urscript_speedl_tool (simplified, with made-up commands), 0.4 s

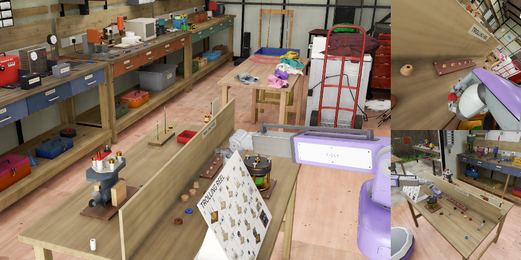R 142 843 1663, 0 100 0, -17 0 99, 13, tips 15 33 121, 24 62 123, 6 61 123, -8 28 67, -17 30 58. Base. Camera 907, 0 36 93, 100 0 0

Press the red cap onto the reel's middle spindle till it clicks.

speedl(in_tool([-0.064, -0.039, -0.187, 0.00, 0.00, -0.17]), a=5)
rq_move(255)
set_thumb([0.000, 0.000, 0.000])
set_index([0.000, 0.000, 0.000])
set_middle([0.000, 0.000, 0.000])
set_ring([0.000, 0.000, -0.003])
set_little([-0.001, 0.001, -0.003])
set_base([0.000, 0.000, 0.000])
